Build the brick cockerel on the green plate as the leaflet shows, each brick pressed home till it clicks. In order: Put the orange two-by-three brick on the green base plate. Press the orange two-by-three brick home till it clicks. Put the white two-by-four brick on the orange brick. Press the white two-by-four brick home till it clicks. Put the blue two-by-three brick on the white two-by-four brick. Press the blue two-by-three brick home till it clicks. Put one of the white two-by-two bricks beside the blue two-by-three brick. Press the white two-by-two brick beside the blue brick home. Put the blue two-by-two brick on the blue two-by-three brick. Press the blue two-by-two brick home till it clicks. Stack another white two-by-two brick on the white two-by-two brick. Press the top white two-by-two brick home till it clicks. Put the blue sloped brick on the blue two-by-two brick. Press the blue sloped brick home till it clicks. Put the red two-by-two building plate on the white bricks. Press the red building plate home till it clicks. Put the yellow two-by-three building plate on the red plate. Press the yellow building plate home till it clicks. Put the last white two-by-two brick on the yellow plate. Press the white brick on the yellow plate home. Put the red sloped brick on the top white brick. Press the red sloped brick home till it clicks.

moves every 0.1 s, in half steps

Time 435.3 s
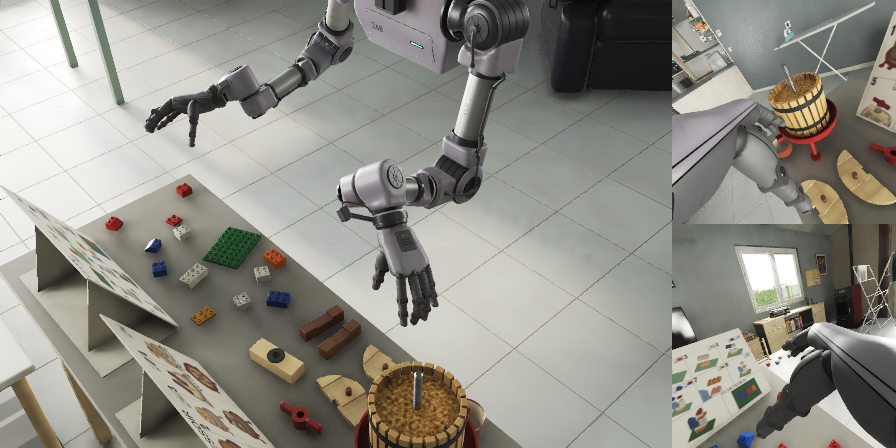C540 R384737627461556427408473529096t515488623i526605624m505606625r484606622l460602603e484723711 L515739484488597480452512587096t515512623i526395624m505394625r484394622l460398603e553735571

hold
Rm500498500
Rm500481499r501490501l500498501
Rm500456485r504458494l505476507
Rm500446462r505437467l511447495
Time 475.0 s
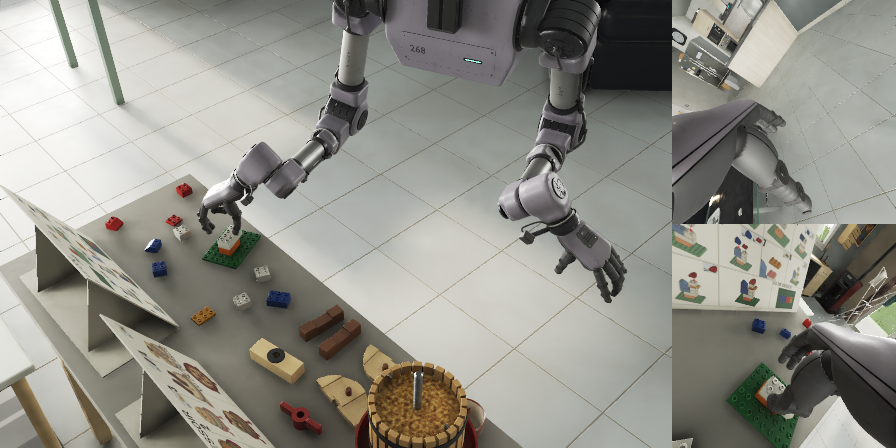C540 R419774577496600497401497515047t515516625i523578625m505577625r489540566l473537559e493735641 L616767521515598512426503568096t515512623i526395624m505394625r484394622l460398603e617729609

R524506468496464500500
R523506470496462500500
R522506471494464499500
R519506472494464499500
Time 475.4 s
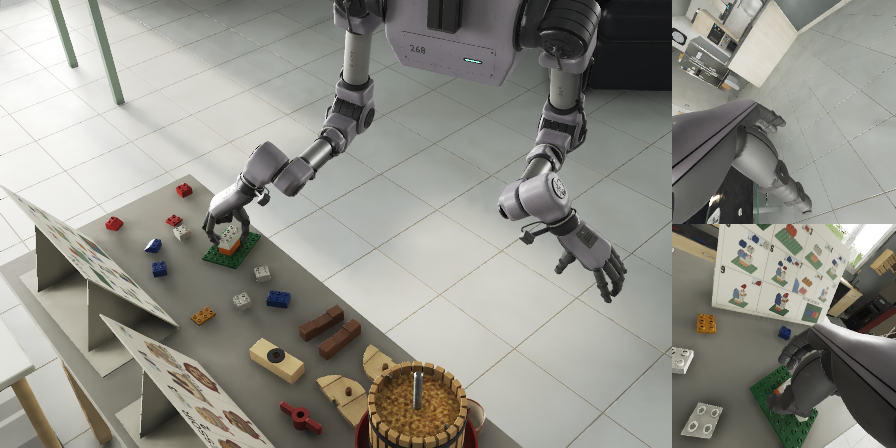C540 R424775571498600493401497488047t515516625i523578625m505577625r489540566l473537559e497736643 L616767521515598512426503568096t515512623i526395624m505394625r484394622l460398603e617729609

R519506472497464498500
R519506472497462498500
R519504472495462497500
R518506474495462497500
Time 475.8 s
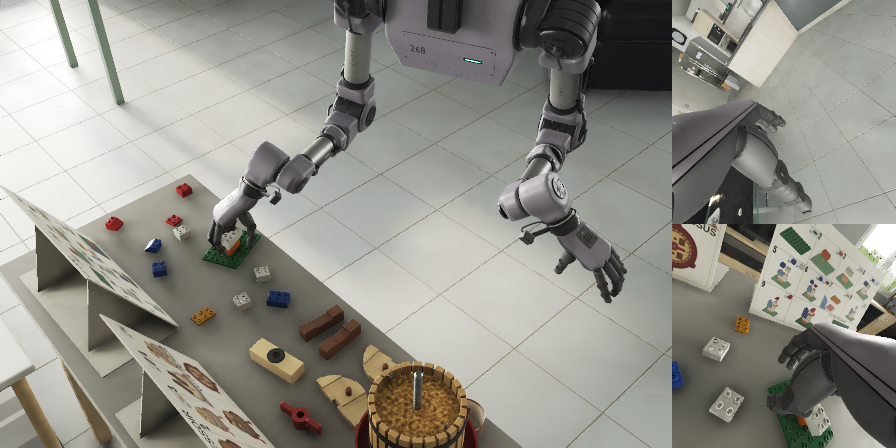C540 R428776565502600490407498462047t515516625i523578625m505577625r489540566l473537559e497735645 L616767521515598512426503568096t515512623i526395624m505394625r484394622l460398603e617729609

R518506474495464497500
R520506475497464498500
R521506473497464498500
R519506472498464496500
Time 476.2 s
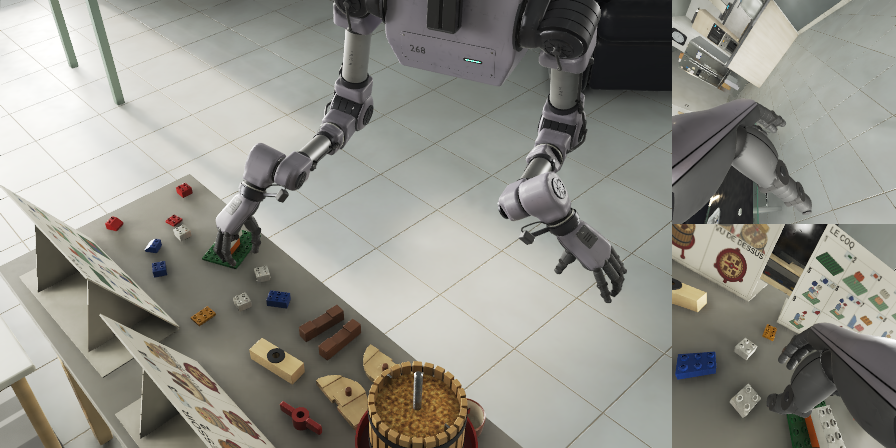C540 R432777559506599489421498439047t515516625i523578625m505577625r489540566l473537559e496735645 L616767521515598512426503568096t515512623i526395624m505394625r484394622l460398603e617729609

R519506472498464496500
R519504469496462495500
R520504470496462495500
R520506470498464496500
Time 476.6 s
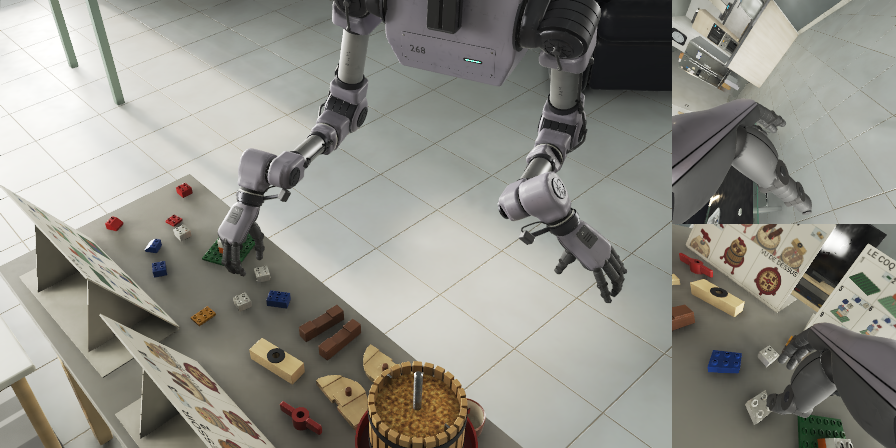C540 R437778553512599490440499420047t515516625i523578625m505577625r489540566l473537559e492735644 L616767521515598512426503568096t515512623i526395624m505394625r484394622l460398603e617729609

R522506467498464496500
R523506465499464495500
R523506465500466496500
R521506469499470497500
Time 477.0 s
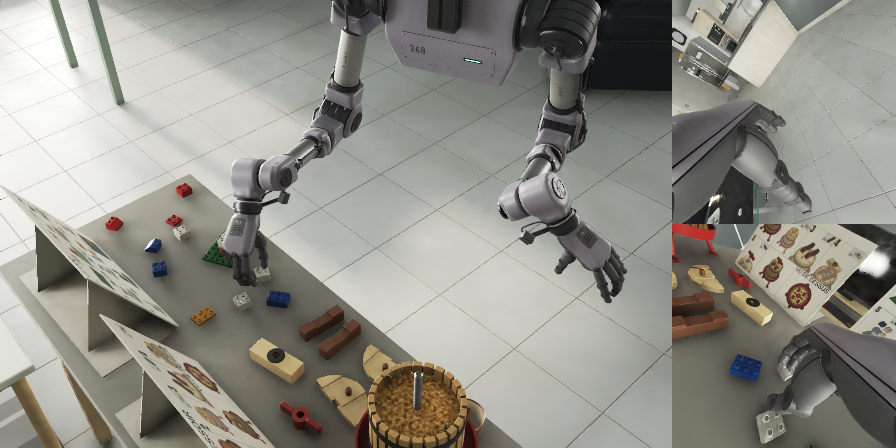C540 R442780546517598493463500407047t515516625i523578625m505577625r489540566l473537559e489735638 L616767521515598512426503568096t515512623i526395624m505394625r484394622l460398603e617729609

R520506470499474497500
R516504477499480497500
R512504484499488497500
R507502492501494498500
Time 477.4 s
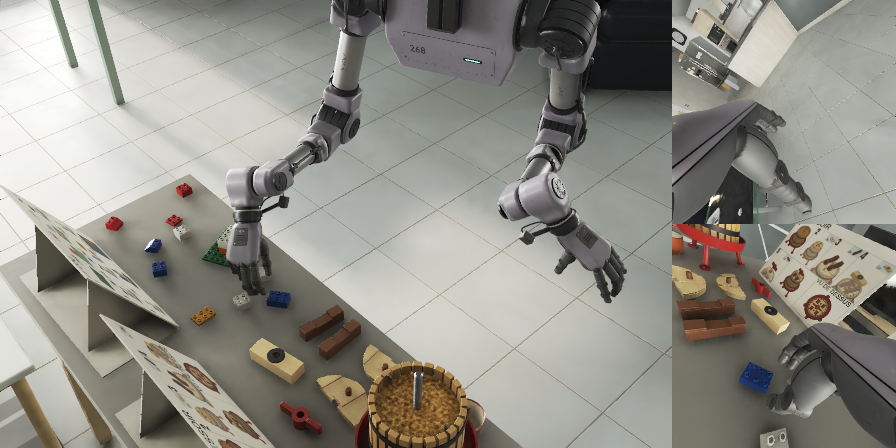C540 R445781541520598495478500403047t515516625i523578625m505577625r489540566l473537559e488735632 L616767521515598512426503568096t515512623i526395624m505394625r484394622l460398603e617729609

R505502496
R501500498500498500500
hold
hold
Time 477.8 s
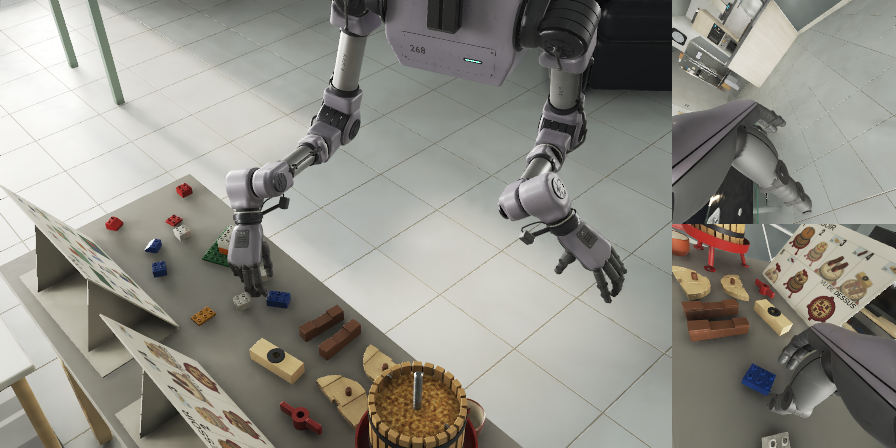C540 R446781540520598496479500402047t515516625i523578625m505577625r489540566l473537559e488735631 L616767521515598512426503568096t515512623i526395624m505394625r484394622l460398603e617729609

hold
hold
R508514495
R516526493
R522536490
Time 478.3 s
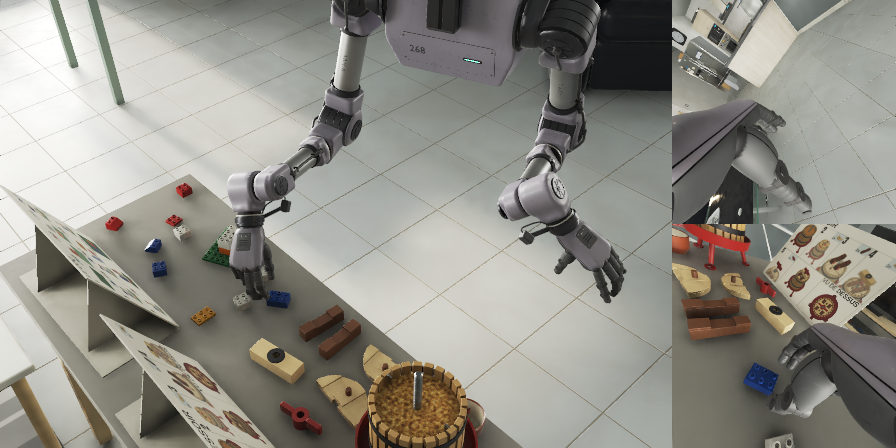C540 R447783540520598496479500402047t515516625i523578625m505577625r489540566l473537559e490736630 L616767521515598512426503568096t515512623i526395624m505394625r484394622l460398603e617729609

R519538493
R510534495498500499500
R504522498
R500512500
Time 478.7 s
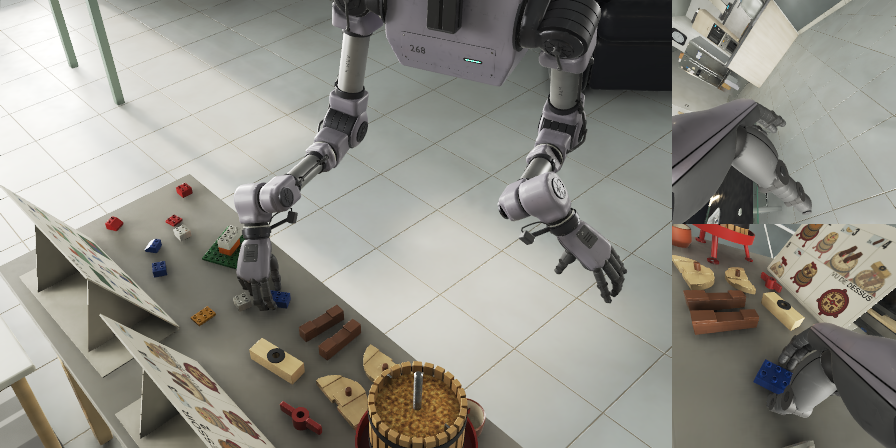C540 R450790538521598495479500402047t515516625i523578625m505577625r489540566l473537559e492736628 L616767521515598512426503568096t515512623i526395624m505394625r484394622l460398603e617729609

hold
hold
R500500500t500503500i500499500m500498500
Rt500506500i500495500m500495500
Rt500509500i499492500m500492500
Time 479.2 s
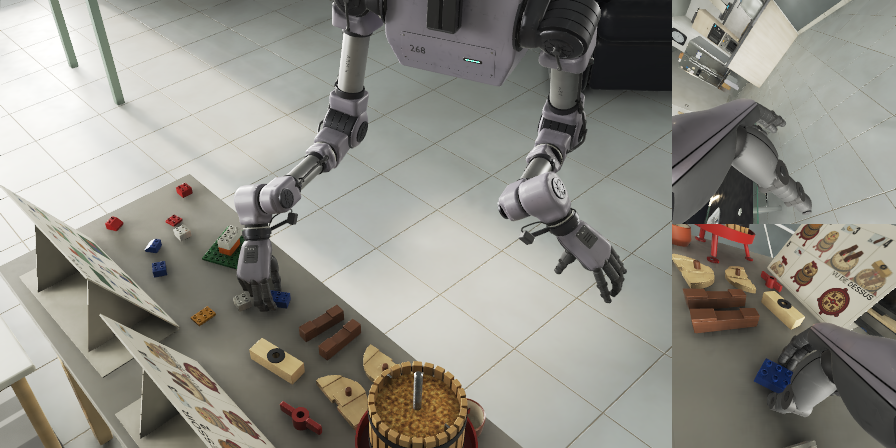C540 R450791538521598495479500402042t515519625i523576625m505575625r489540566l473537559e492736628 L616767521515598512426503568096t515512623i526395624m505394625r484394622l460398603e617729609

Rt500511500i499490500m500490500
Rt500504500i500496500m500495500
Rt500499500i500495500m500499500
Rt501514496i500494498m500494497r500500499l500500499
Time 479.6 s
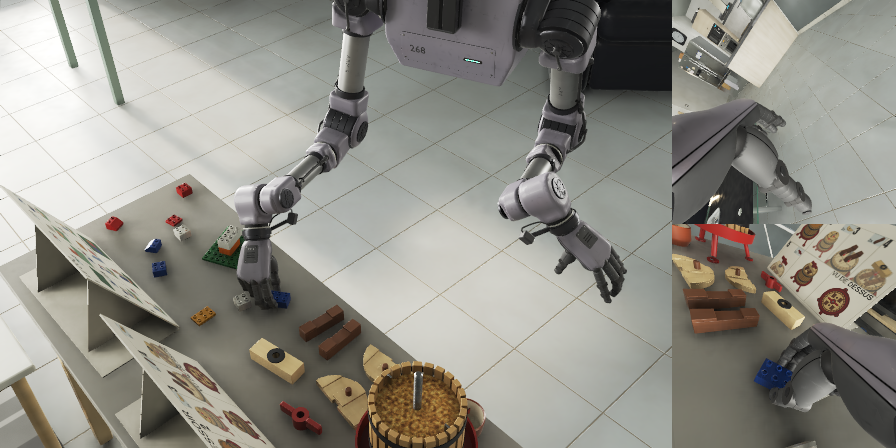C540 R450791538521598495479500402030t515524625i522569625m505569626r489540566l473537559e492736628 L616767521515598512426503568096t515512623i526395624m505394625r484394622l460398603e617729609

Rt503528491i499488497m500488495r500500497l500500498
R500498500t504536486i499485495m500484493l500500497
R499484502500502500500t504533487r500500497
R496470507500506500500i499484495m500484494r500500497l500500498
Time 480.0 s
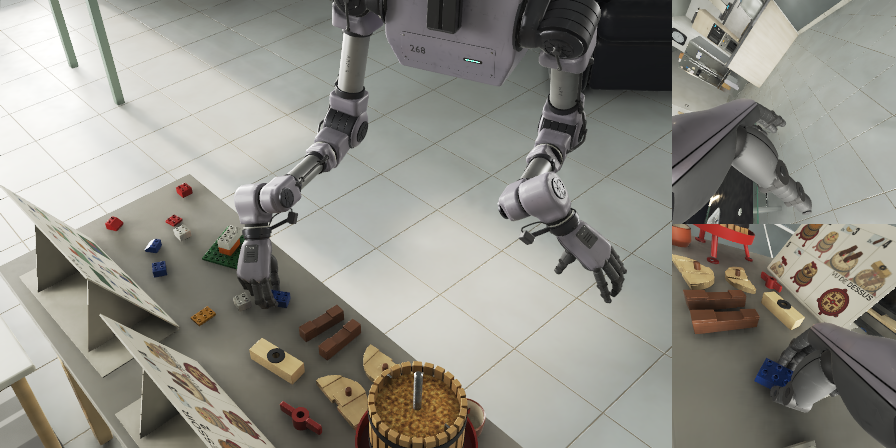C540 R450789538521598495479500402026t514527624i522568625m505568625r489540563l473537556e493736629 L616767521515598512426503568096t515512623i526395624m505394625r484394622l460398603e617729609

R487468518500516500500t504531488r500500497l500500498
R481470528500528500500t504529490i499485496m500485495r500500497l500500498
R478476533500534500500t503526491i499487496m500486495r500501497l500501498
R478482533500536500500t503524492i499488497m500487496l500501498
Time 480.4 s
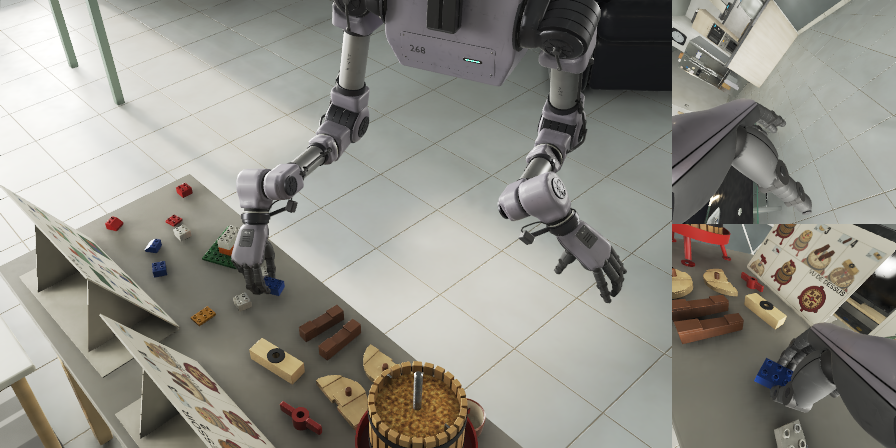C540 R447783543519598492462500407026t514527624i522568625m505568625r489541559l473538554e494736635 L616767521515598512426503568096t515512623i526395624m505394625r484394622l460398603e617729609

R476484532500538500500t503522493i499489497m500488496r500501498l500501498
R479486531500538500500t503521493m500489496r500501498l500501498
R479490531500536500500t502520494i499490497
R480492530500538500500t502519494r500501499l500501499
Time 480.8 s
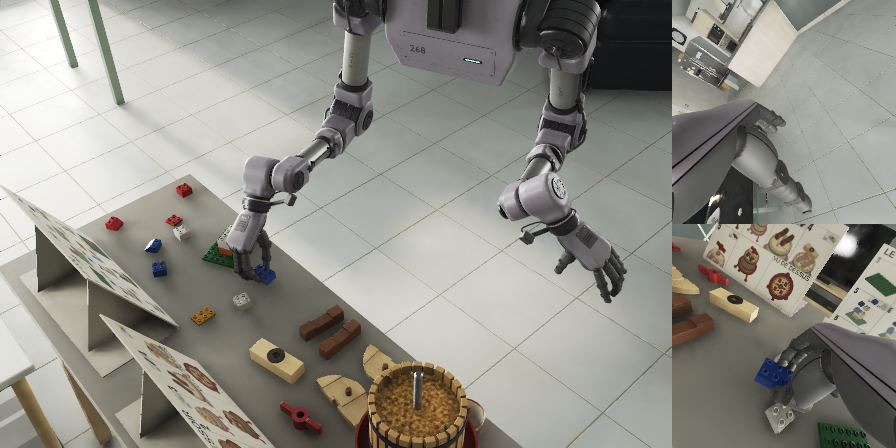C540 R442780550517598486438499421026t515527624i522568625m505568625r488542557l472539551e496736641 L616767521515598512426503568096t515512623i526395624m505394625r484394622l460398603e617729609

R480492530502538501500t502521494r500501499l500501499
R482492529500538500500
R482494529500538500500t503524492i499488497m500488495
R481494528500538500500
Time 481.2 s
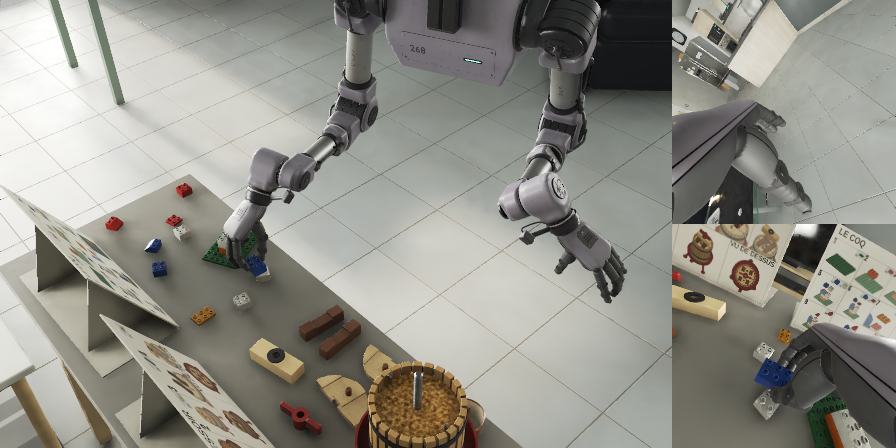C540 R437778556512598482419500441026t515527624i522568625m505568625r488543556l472540551e499735645 L616767521515598512426503568096t515512623i526395624m505394625r484394622l460398603e617729609

R482494526502538501500
R482494526503538499500t503525492
R482494526500536500500
R481494528500538500500
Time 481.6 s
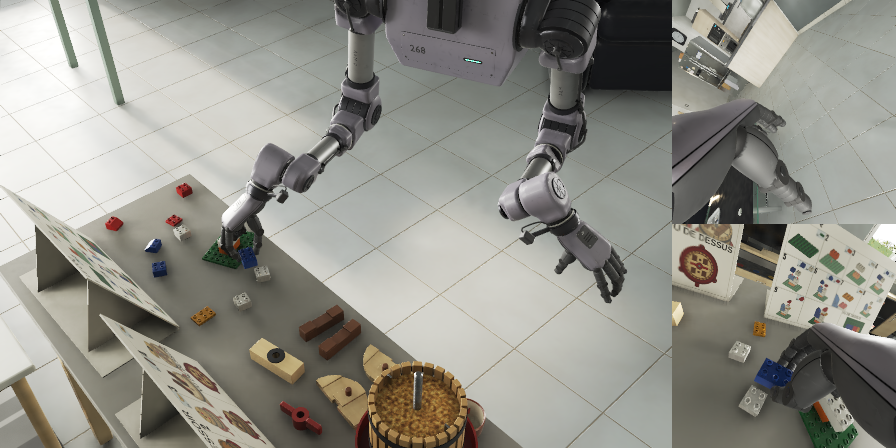C540 R433777562508598480406500465026t515527624i522568625m505568625r488543556l472540551e501735646 L616767521515598512426503568096t515512623i526395624m505394625r484394622l460398603e617729609

R481494528500538500500
R481494528500538500500
R480494530502538501500
R479496531502538501500
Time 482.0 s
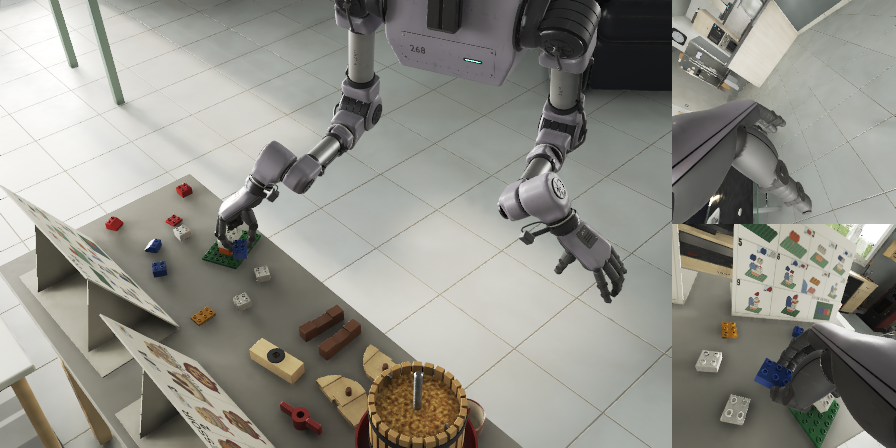C540 R429776568502598479400500493026t515527624i522568625m505568625r488543556l472540551e502735646 L616767521515598512426503568096t515512623i526395624m505394625r484394622l460398603e617729609

R479494531500538500500
R477494530500536500500
R476494532500536500500
R475496534501536498500t502524492m500488496
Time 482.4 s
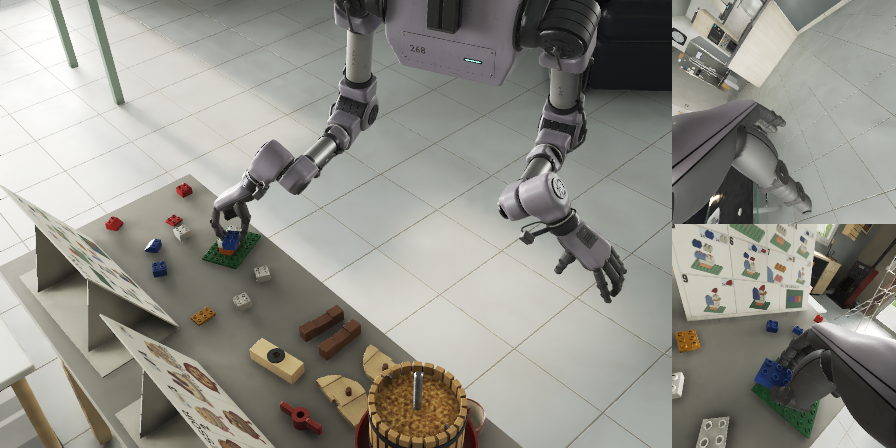C540 R424775575496598479402500520026t515527624i522568625m505568625r488543556l472540551e499735646 L616767521515598512426503568096t515512623i526395624m505394625r484394622l460398603e617729609

R475498534503532499500
R477500530502526501500
R485508521500514500500
R493516512500506500500
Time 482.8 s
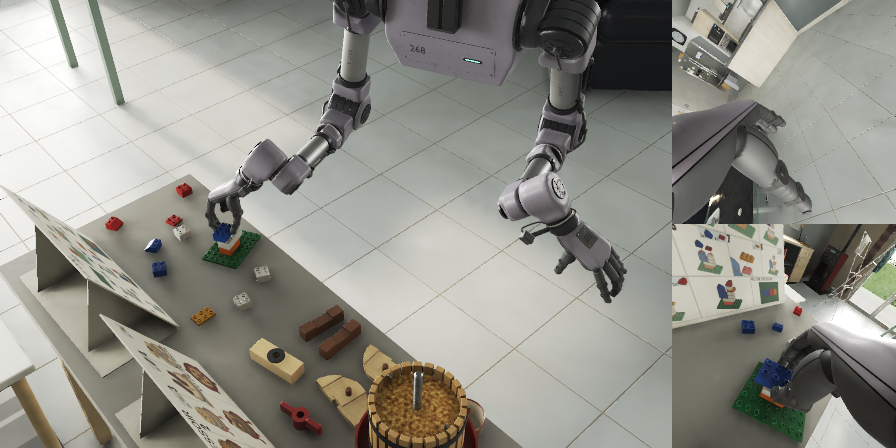C540 R419775581492598480408500538026t514527624i522568625m505568625r488543556l472540551e494735647 L616767521515598512426503568096t515512623i526395624m505394625r484394622l460398603e617729609

R499514506
R501508503
hold
hold
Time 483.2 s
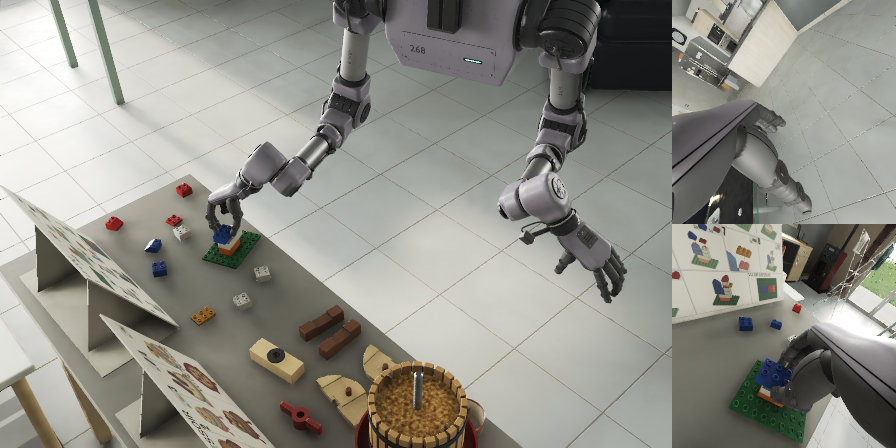C540 R419777582492598480408500539026t514527624i522568625m505568625r488543556l472540551e494734648 L616767521515598512426503568096t515512623i526395624m505394625r484394622l460398603e617729609

Rt503523493i499489497m500488496
hold
hold
R498502499
R499506497501500503500
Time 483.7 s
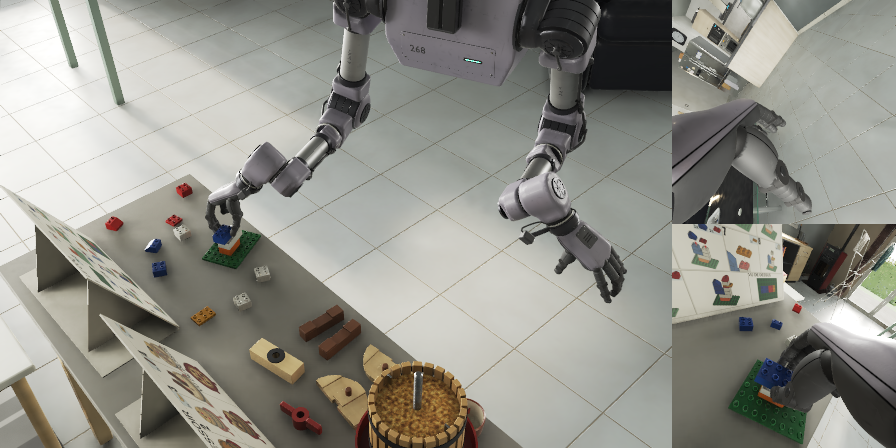C540 R418777582492598480408500539026t514527624i522568625m505568625r488543556l472540551e494734648 L616767521515598512426503568096t515512623i526395624m505394625r484394622l460398603e617729609

R501506498500498504500
R501504498
R502504501
hold
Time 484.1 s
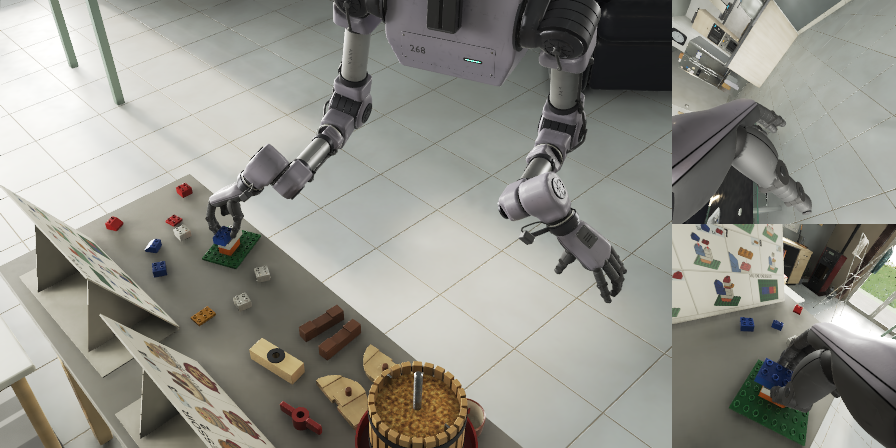C540 R419778581490598480407499538026t514527624i522568625m505568625r488543556l472540551e495735647 L616767521515598512426503568096t515512623i526395624m505394625r484394622l460398603e617729609

R500500500
hold
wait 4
R499500502502498501500
R499502502
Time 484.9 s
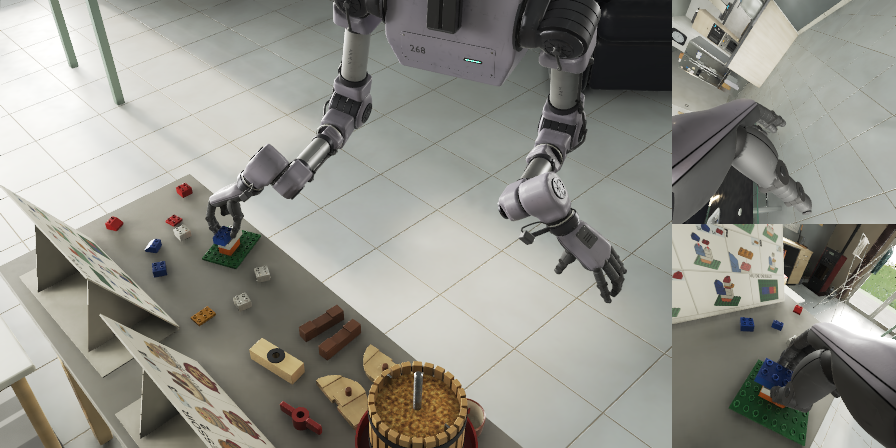C540 R418778581490598480407498537026t514527624i522568625m505568625r488543556l472540551e495735648 L616767521515598512426503568096t515512623i526395624m505394625r484394622l460398603e617729609

hold
R500502500
R500502500
R499502502
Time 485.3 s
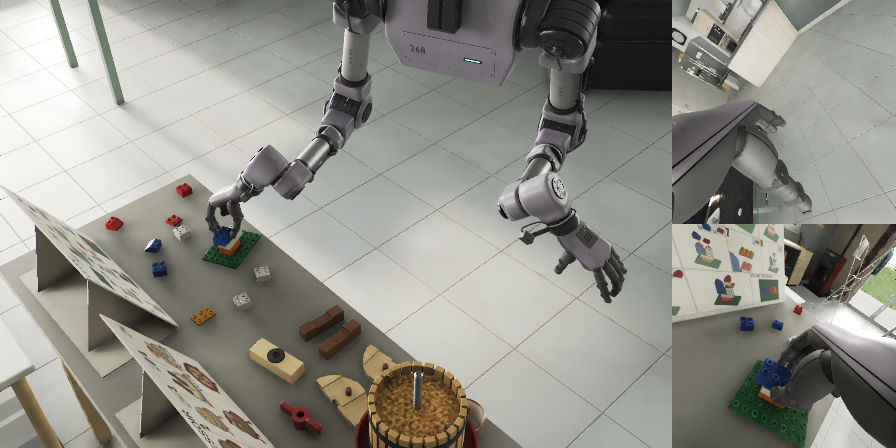C540 R418778582490598481407498537026t514527624i522568625m505568625r488543556l472540551e495734648 L616767521515598512426503568096t515512623i526395624m505394625r484394622l460398603e617729609

R499502502
R499504502
R502506501
hold
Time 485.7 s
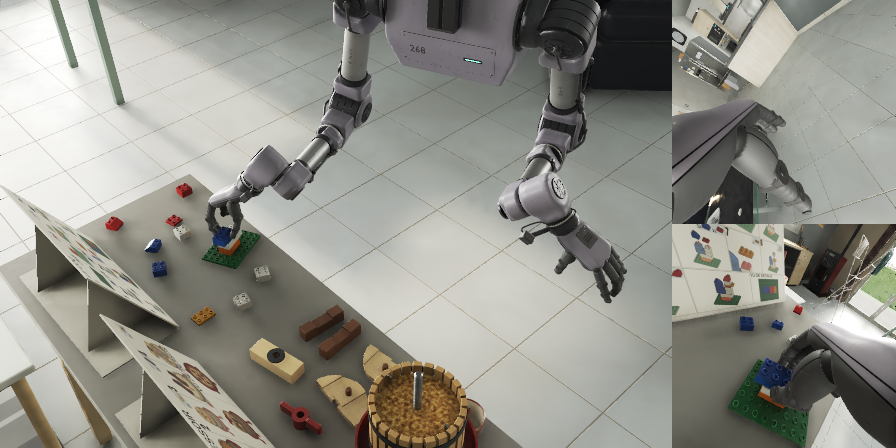C540 R418779582490598481407498537026t515527624i522568625m505568625r488543556l472540551e495734648 L616767521515598512426503568096t515512623i526395624m505394625r484394622l460398603e617729609

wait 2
R500502500
R500500500t502517495i499491498m500491497
Rt501506499i500497499m500497499
R500500500t500499500i500501500m500501500
hold
Ri500501500m500501500
Rt500499500i500501500
Rt500497500i500503500m500503500
Rt500493500i501506500m500506500r500499503l500499502
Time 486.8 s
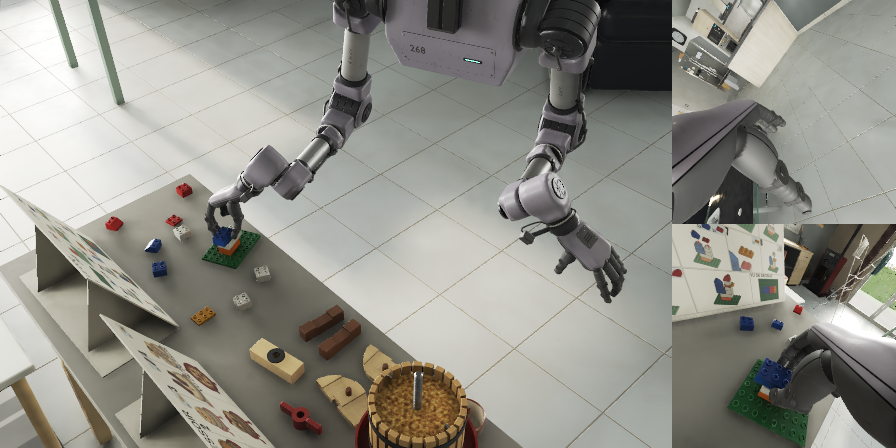C540 R418779582490598481407498537034t515523624i523572625m505571626r488543556l472540551e495734648 L616767521515598512426503568096t515512623i526395624m505394625r484394622l460398603e617729609

Rt500490500i501509500m500509500r500499505l500499504
Rr500499505l500499504
Rr500499505l500499505
Ri500501500r500499505l500499504
